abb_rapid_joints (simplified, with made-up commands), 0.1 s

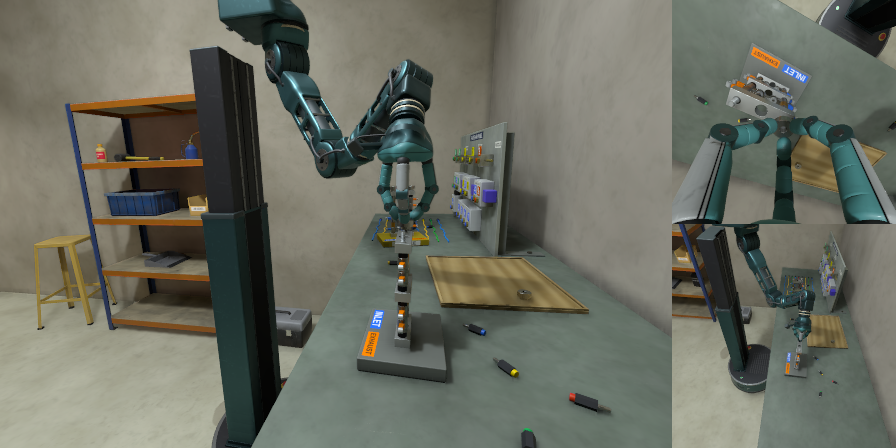R joints 40 33 95 -32 -100 -138, 414 -355 239, 1 0 -100, 10 99 0, 17, tips 0 -18 151, 14 8 151, -14 8 151. Torso joints 830. Base. Camera 414 -929 342, -21 96 -20, 98 21 -3
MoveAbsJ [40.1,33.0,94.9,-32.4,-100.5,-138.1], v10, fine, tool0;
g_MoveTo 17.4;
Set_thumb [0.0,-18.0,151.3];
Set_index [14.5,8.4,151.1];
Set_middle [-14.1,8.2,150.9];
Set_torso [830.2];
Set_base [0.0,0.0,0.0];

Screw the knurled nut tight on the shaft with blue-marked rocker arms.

MoveAbsJ [38.7,36.2,89.3,-40.8,-107.8,-124.6], v400, fine, tool0;
g_MoveTo 7.4;
Set_thumb [0.0,-14.0,150.1];
Set_index [9.8,5.1,149.4];
Set_middle [-9.4,5.5,149.4];
